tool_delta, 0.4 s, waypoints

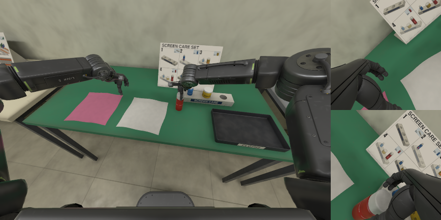R 86 412 480, -1 100 0, 0 0 100, 61, tips 12 2 105, 20 74 105, 5 77 106, -9 33 56, -18 33 50. L -229 382 491, 0 100 1, -14 1 -99, 63, tips 13 -2 105, 20 -77 105, 5 -77 105, -9 -34 56, -18 -33 50. Base. Head 0 49. Camera 534, 0 75 66, 100 0 0

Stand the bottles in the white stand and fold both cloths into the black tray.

R500500513500500500486t500506500i500492500m500492500r500500500l500500500 L500500500500500500501t500500500i500501500m500500500r500500500l500500500 B500500500
